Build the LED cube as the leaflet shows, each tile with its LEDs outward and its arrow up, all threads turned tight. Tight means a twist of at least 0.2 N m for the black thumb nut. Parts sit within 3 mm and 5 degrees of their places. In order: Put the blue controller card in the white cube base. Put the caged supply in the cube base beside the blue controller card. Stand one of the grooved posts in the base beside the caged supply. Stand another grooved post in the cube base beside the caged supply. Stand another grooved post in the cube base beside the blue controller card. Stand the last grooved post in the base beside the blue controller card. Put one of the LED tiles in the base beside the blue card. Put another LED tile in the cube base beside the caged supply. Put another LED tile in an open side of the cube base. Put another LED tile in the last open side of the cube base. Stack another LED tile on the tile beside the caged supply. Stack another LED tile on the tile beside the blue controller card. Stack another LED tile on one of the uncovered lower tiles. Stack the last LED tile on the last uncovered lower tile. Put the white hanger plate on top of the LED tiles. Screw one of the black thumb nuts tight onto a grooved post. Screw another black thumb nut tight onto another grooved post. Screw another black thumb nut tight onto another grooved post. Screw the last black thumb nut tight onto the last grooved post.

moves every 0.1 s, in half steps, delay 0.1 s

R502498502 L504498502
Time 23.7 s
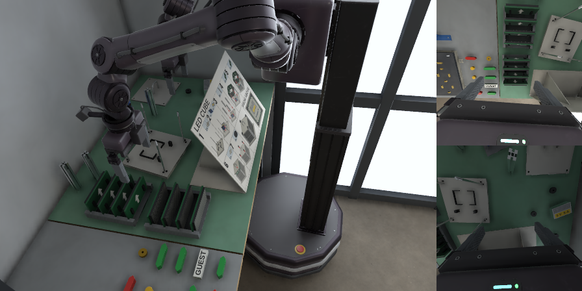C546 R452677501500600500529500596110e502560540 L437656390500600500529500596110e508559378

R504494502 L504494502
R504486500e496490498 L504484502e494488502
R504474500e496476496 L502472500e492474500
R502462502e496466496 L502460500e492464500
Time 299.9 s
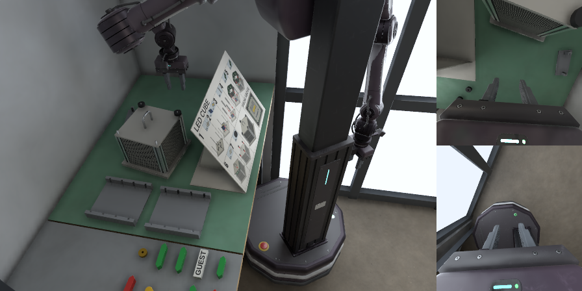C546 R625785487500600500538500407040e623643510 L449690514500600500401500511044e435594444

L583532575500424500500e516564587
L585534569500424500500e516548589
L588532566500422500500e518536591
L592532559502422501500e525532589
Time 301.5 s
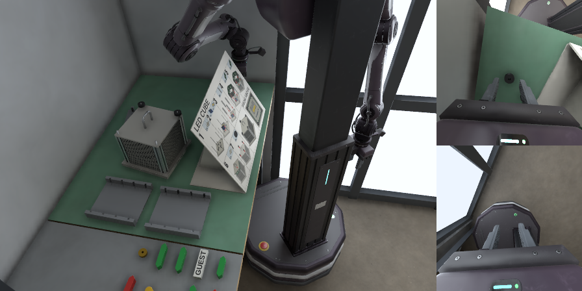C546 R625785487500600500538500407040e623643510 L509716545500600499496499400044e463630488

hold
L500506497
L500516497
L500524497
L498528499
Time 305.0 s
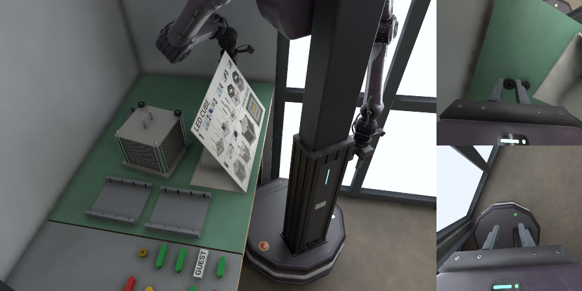C546 R625785487500600500538500407040e623643510 L495714545500600501515501401025e456627482

L390462475500438500500
L395460461500434500500
L401458450500430500500e451448443
L414454435500424500500e451438437
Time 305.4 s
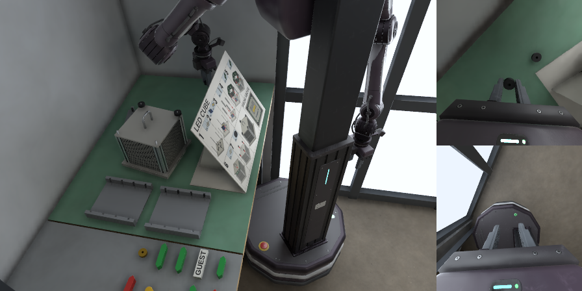C546 R625785487500600500538500407040e623643510 L470706540500600500559500419025e447621471

L425452421500420500500
L441452408498418499500
L455452399498418499500
L467454396500422500500
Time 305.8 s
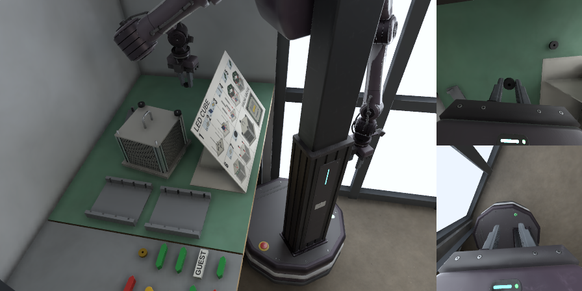C546 R625785487500600500538500407040e623643510 L453696523500600500594500467025e437605454

L477454397500424500500
L487456400500430500500
L495460404500434500500e494326500
L497462398498432499500e512340510
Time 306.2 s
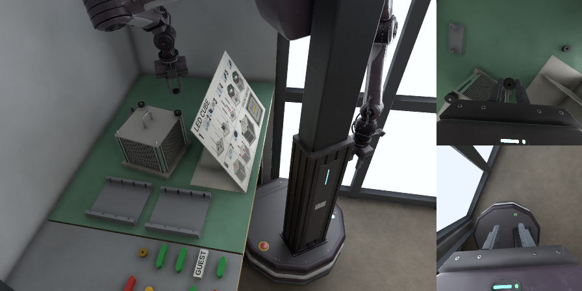C546 R625785487500600500538500407040e623643510 L447686500499600500597501524025e431573442

L496464390501428498500e529356509
L496472381501424498500
L494480380500422500500
L491488380500422500500
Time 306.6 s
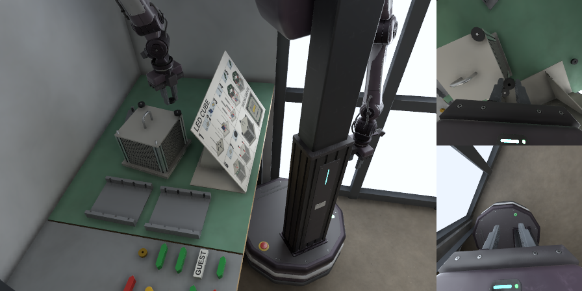C546 R625785487500600500538500407040e623643510 L446679476500600500570500572025e436542444

L486492381500420500500
L479492388500422500500
L474494397500426500500
L475498418499438502500
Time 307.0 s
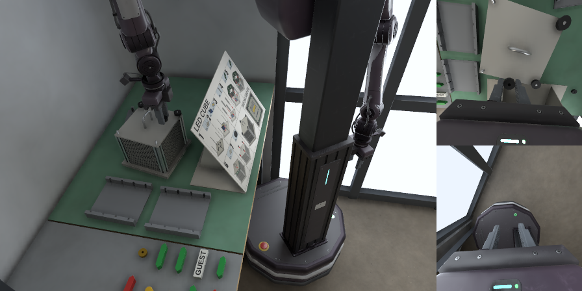C546 R625785487500600500538500407040e623643510 L442677450500600500516500599025e442532442

L478504442499454502500
L486514467500472500500
L495524488500488500500
L500520497499496502500
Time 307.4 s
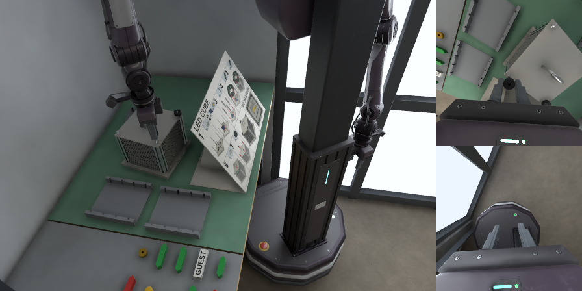C546 R625785487500600500538500407040e623643510 L437678437500600500479500598025e443533440

L501508498
hold
hold
hold
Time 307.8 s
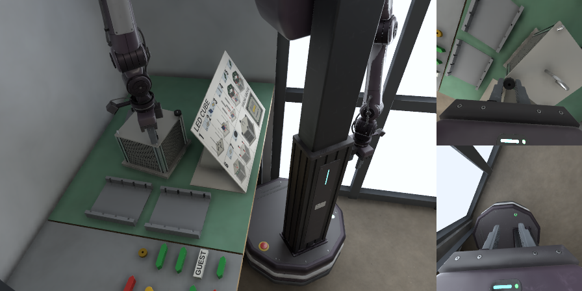C546 R625785487500600500538500407040e623643510 L437681436500600500477500597025e441536439

hold
L502498501
L503498503
hold
hold
